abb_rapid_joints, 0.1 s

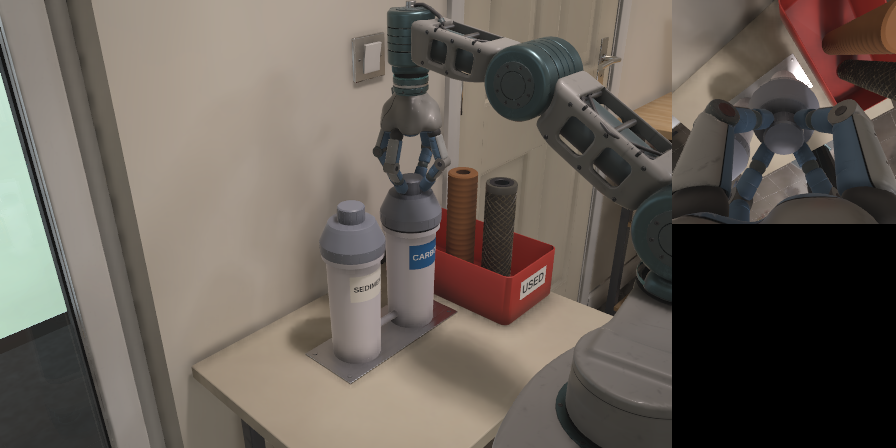R joints 94 -81 51 39 48 90 121, 512 -330 295, 0 0 -100, -100 4 0, 38, tips 0 -29 155, 29 0 156, 0 28 156, -29 0 156. Torso joints 594. Camera 6 592 716, 53 -73 -43, -82 -57 -5
MoveAbsJ [94.0,-81.1,51.3,38.9,47.8,89.8,121.4], vmax, fine, tool0;
g_MoveTo 38.5;
Set_thumb [0.0,-29.2,155.4];
Set_index [28.8,0.0,155.7];
Set_middle [0.0,28.3,155.7];
Set_ring [-28.5,0.0,155.8];
Set_torso [593.9];

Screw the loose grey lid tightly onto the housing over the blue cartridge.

MoveAbsJ [94.4,-81.4,51.8,38.3,47.7,89.9,121.2], vmax, fine, tool0;
g_MoveTo 26.2;
Set_thumb [0.0,-29.8,155.4];
Set_index [29.4,0.0,155.7];
Set_middle [0.0,28.9,155.7];
Set_ring [-29.6,0.0,155.3];
